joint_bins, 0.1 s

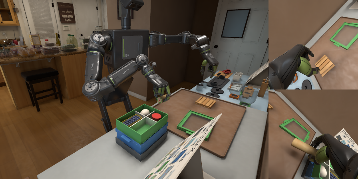R joints 44 27 -59 127 17 -95 50, 433 -45 153, 15 -2 -99, 94 30 14, 28, tips 15 25 124, 23 68 125, 6 68 125, -10 43 56, -22 42 51. L joints 92 81 -91 118 70 -64 42, 449 350 217, -6 -1 -100, -100 1 6, 29, tips 15 -16 124, 15 -77 125, 6 -44 74, -10 -40 66, -22 -39 60. Torso joints 454. Base. Camera 917 -571 512, -74 53 -40, 58 81 0

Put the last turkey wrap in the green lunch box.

132 136 137 129 138 128 122 34 128 128 128 128 128 128 128 128 128 128 128 128 128 128 128 128 128 128 128 128 128 128 76 128 128 128 128 128 128 128 128 128 128 128 128 128 128 128 128 128 128 128
